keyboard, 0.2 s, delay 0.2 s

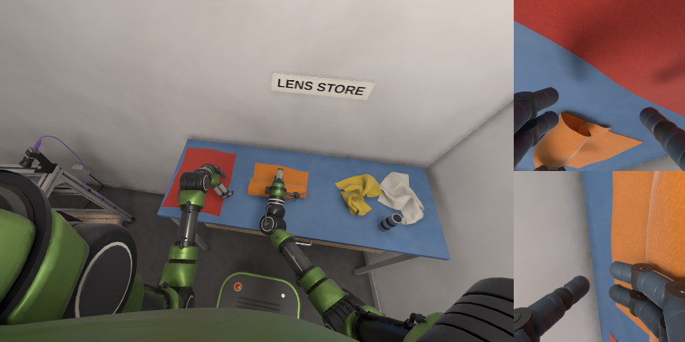R 94 792 453, 14 48 87, -7 88 -47, 16, tips 0 -17 145, 12 17 147, -12 15 147. L -128 814 422, 41 90 14, -33 0 95, 72, tips 0 45 146, 12 -44 147, -12 -44 146. Base. Camera 1710, 0 86 51, 100 0 0

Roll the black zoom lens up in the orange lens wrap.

R> x12 thumb 0 3 -1 index 0 -2 -1 middle 0 -2 -1
